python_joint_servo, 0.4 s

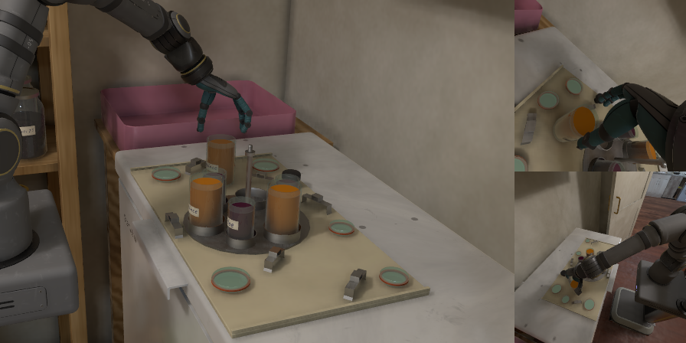R joints -41 26 -7 94 -38 40 73, 516 243 131, 0 0 -100, 98 -21 0, 73, tips 12 -3 105, 18 82 105, 3 82 105. Torso joints 553. Base. Camera 71 -927 562, 38 84 -39, 92 -39 5
arm.servo_j([-0.722, 0.460, -0.124, 1.633, -0.660, 0.706, 1.270])
arm.gripper.move(0.073)
arm.move_thumb(0.012, -0.003, 0.105)
arm.move_index(0.018, 0.082, 0.105)
arm.move_middle(0.003, 0.082, 0.105)
torso.move(0.553)
base.move(0.000, 0.000, 0.000)

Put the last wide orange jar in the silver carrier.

arm.servo_j([-0.747, 0.527, -0.156, 1.668, -0.709, 0.621, 1.357])
